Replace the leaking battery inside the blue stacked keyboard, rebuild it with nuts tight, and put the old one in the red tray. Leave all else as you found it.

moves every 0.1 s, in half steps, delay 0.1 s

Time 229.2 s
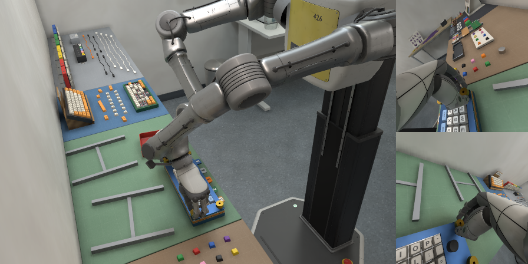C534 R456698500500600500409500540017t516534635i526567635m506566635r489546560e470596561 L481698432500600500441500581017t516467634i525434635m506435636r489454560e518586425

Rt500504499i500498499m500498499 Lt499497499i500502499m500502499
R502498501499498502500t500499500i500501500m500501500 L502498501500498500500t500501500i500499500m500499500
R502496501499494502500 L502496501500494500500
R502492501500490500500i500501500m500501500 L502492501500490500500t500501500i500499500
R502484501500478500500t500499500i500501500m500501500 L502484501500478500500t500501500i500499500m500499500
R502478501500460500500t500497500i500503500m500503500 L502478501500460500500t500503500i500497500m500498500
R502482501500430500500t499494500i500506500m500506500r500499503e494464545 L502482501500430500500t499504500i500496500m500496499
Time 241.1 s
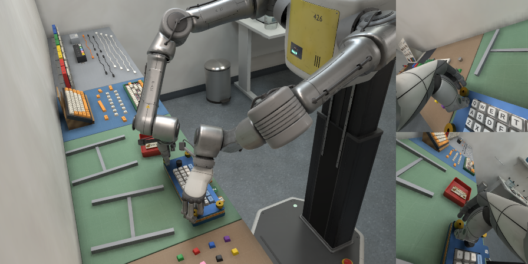C534 R456698499500600500486500599030t515528635i525574636m507574636r489544571e475586530 L481698433500600500537500593030t515472634i525426635m507426635r489456571e534594400

R502498501499502502500t501506500i500494500m500494500 Li500504500
R502498501499502502500t500500499i500494500m500494500 L502498501499504502500t500497501i500504500m500505500
R501498503500504500500i500494500m500494500 Li500504500m500505500
Ri500499500m500494500 L502498501500502500500t501497500i500504500m500505500
R502498501500502500500t500503499i500497499m500499499 L501498503500502500500t500501500i500504500m501500500
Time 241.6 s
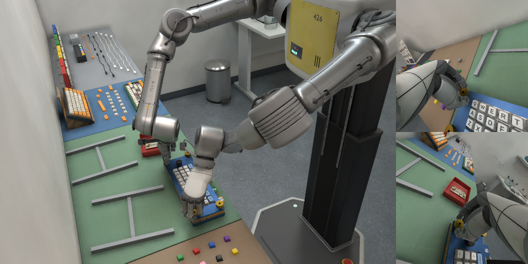C534 R456698499500600500488500599020t515530634i526567636m507566636r489544571e475586530 L481698432499600500539500592020t515469635i525432635m507433635r489456571e534594399

R502498501500502500500t501510498i499495498m500498498r500500499 L501498503500504500500t500497499i500501500m500502499
R502498501500506500500t501512497i499494498m499496497r500500497 L501500503500506500500t501491498i500502499m500504498r500500499
R502498501500512500500t501511498 L501498503500512500500t501486496i499505498m499507497r500500497
R502498501500528500500t501510498i499494498r500500497 L502498501500528500500t501485496i499507498m500508497
R501498503500550500500t501510498r500500497 L502498501500550500500t501486496r500500497e516482476
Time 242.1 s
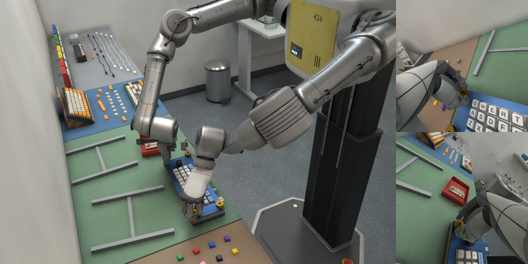C534 R456698499500600500493500600017t516532634i526566636m506565635r489544568e475587530 L481698433500600500544500590017t516467634i526434635m507433635r489456570e535594399

R501498503499580502500t501509498r500500497 L502498501500580500500t500490498i499504499m500505498r500500497e525470465
R501498503499604502500t501511497i499493498r500501497 L499498502500602500500t500490497r500500497
R501498503498614499500t501513497m500495498r500501497 L502498501500614500500t501488497r500499497e561484436
R501498503498616499500t501514496i498492498m500494498r500501497 L502498501502618501500t501486496i499505498m500506498r500499497
R502498505498618499500t501514496r500501497 L502498501502618501500t501485496r500499497
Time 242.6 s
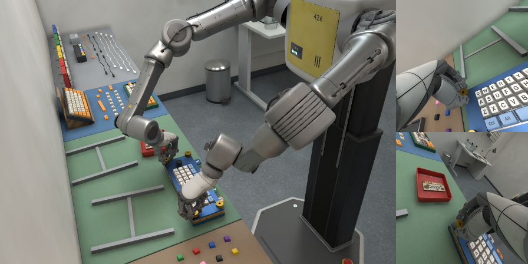C534 R456698499499600500561500580017t516532634i526566636m506565635r489545564e475598536 L481698433500600499592500539017t515468634i525435635m507434635r489456565e543588389

R502498505498618499500t501514496i498492497 L499498502502618501500t501485496r500499497
R501498507498618499500t501514496r500501499 L499498502502618501500t501485496
R502498505498618499500t501514496m500495498 L500496500502618501500t501484496r500499499
R502498505497618501500t501515496i499493498e490500615 L500498500502618501500t501484496i500504499r500499499e506548502
R501498507497618501500t501515496 L500498500501618498500t501484496
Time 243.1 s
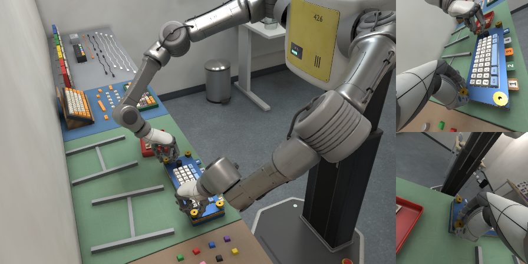C534 R456698499499600501599501489017t515531634i526565635m506564635r489546561e472604557 L481698433500600499580500440017t515468634i525435635m507435635r489454561e553589380

R501498507498620499500t501515496 L500498500501618498500t500484496
R503498508496620498500t501515496 L499498502501618498500t500486496i499506498m500507497
R504498506496618500500t500515496 L499498502501618498500t500486496
R507498505497618501500t500514496 L499498502500616500500t500487496
R507498503497618501500t500514496 L499498502500616500500t500486496
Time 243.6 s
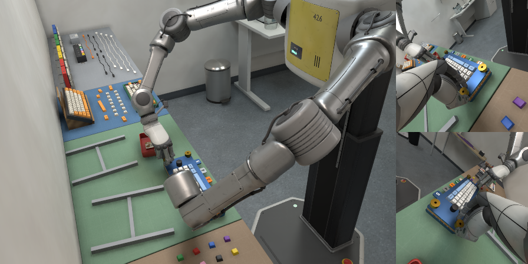C534 R455698499500600501540501408017t516533634i526566636m507565635r489546561e472600585 L481698432499600500488500401017t516467634i526434635m507434635r489454560e543597391

R509498499498618499500t500513496 L501498503498618499500t500486496
R510498497496616498500t500513496i498492497e477408419 L501498503496618498500t500487496
R507496499497618501500t500514496e484450422 L501498503496618498500t500486496
R506496500501618503500t500516496i499494498e495510459 L501498503498618499500t500487496
R507498505504618502500t501516496i499495499e501552477 L501498503498618499500t500487496
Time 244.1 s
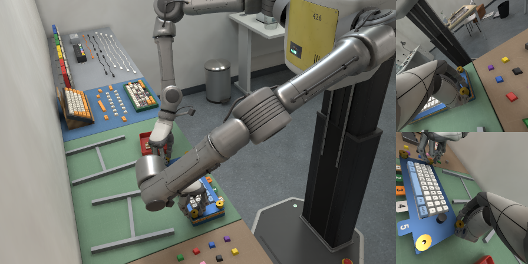C534 R455698499501600498441499419017t515530634i525564635m506564635r489546561e469582578 L481698432499600500409499459017t516466634i526434635m507433635r489454560e526601414

R507498503504618500500t500516495m500496498e501560460 L501498503498618499500t500487496e473478554
R508500501504618502500t500515496i499493498e502554432 L501498503498618499500t500486496
R506500500504618502500t500514496m500494498e504548422 L501498503498618499500t500486496
R507498499504610502500t500514496 L502498501497610501500t500486496e486454518
R506498500504572502500t500514496 L501498503498572499500t500486496
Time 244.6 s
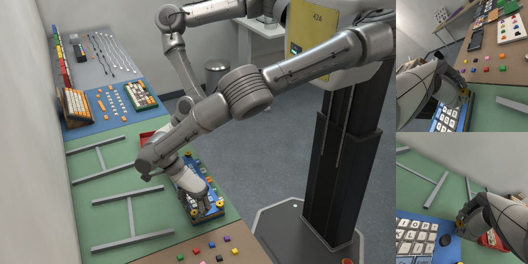C534 R455698500500600499400501510017t516532634i526565636m507565635r489546561e469594568 L481698432500600500419500558017t516467634i526434635m507433635r489454560e519591425

R506498500504530502500t500514496 L501498503500530500500t500486496
Rt500514496 Lt499489497i499505499m499506498
Rt500514496 Lt499487496i499506498m500507497
Rt500510497i498494498m500495498 Lt500490497i499505499m500506498
Rt500504499i499498499m500498499 Lt500497499i500502499m500502499
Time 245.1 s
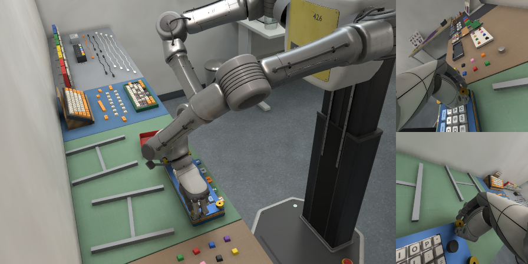C534 R455698500500600500409500541017t516533634i527566636m507565636r489546561e470597562 L481698433500600500441500581017t516466634i526433635m507433635r489454560e518587426

R504498500500498500500t500499500i500501500m500501500 L502498501500498500500t500501500i500500499m500500499
Li500499500m500499500
R504498500500500500500t500499500 L502496501500500500500t500501500
R503492499t500499500i500501500m500501500 L502492501t500501500i500499500m500499500
R502484501t500497500i500503500m500503500 L503484499t499503500i500498500m500497500
R503470503t499494500i499508499m500508499r500499503 L506470496t499506500i500493500m500493500r500501503
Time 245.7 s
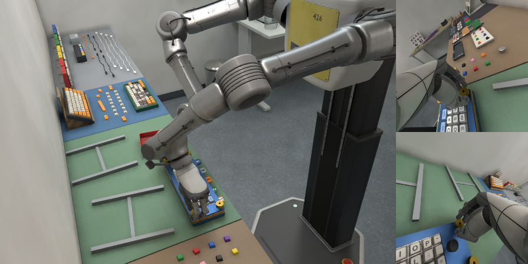C534 R456698500500600500408500540021t515531634i527568636m507568636r489546561e470597562 L481698433500600500441500580021t515468634i526431635m507431636r489454560e518587426

R504456510t499491500i499510499m500510499r500498506 L511456494t499509500i499491500m500489499r500501506
R506444522t498490500i499511500m500511500r500497507e493458523 L519444486t498510500i499489500m500489500r500501506
R509438532t498489500i500510500m500510500r500499506e493452532 L526436478t498511500i500490500m500490500r500501506
R507430540t498489500i500510500m500510500r500500504e495448543 L535432473t498511500i500489500m500491500r500501505
R507430546t498490500i500509500m500509500r500500503e498448547 L538430470500500500500t499509500i500491500m500492500r500501504
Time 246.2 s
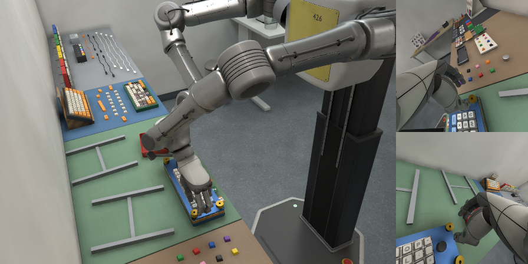C534 R456686503500600500408500540047t513519634i526582635m507582636r489543568e469589567 L484686430500600500441500581047t513481634i525418635m507417635r489455567e520576420

R507432546t499495500e500448548 L538432470
R506436544t500499500e503450546 L534436471
R506452533 L527452476
R504466521 L518466483
R504486510 L511486494
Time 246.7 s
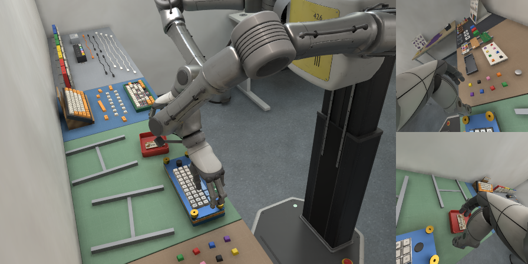C534 R457670514499600500408500540064t512510634i526591635m507591635r489543571e469576580 L492670423499600500441499581064t512489634i525409635m507409635r489456571e526559411

L503494497
hold
hold
hold
hold
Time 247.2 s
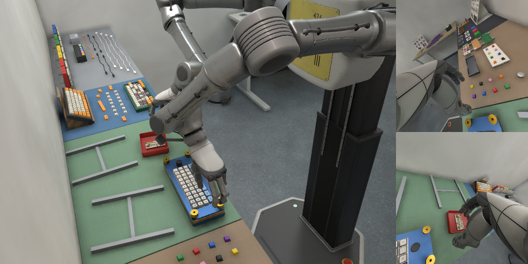C534 R458669516500600500408500540064t512511634i526591635m507591635r489543571e469575581 L493669422500600500441500581064t512489634i525409635m507409635r489456571e527558410

R504498500
R505498498 L503498499
hold
R503498499
hold
hold
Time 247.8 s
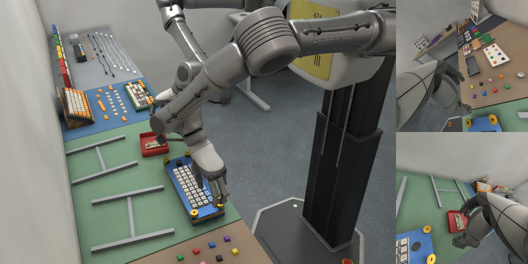C534 R458669515500600500408500540064t512511634i526591635m507591635r489543571e469575581 L493669422500600500441500581064t512489634i525409635m507409635r489456571e527558410

hold
hold
hold
hold
hold
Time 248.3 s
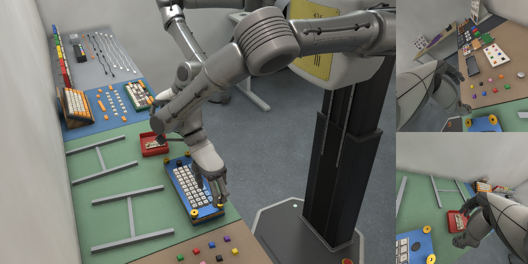C534 R458669515500600500408500540064t512511634i526591635m507591635r489543571e469575581 L493669422500600500441500581064t512489634i525409635m507409635r489456571e527558410

done
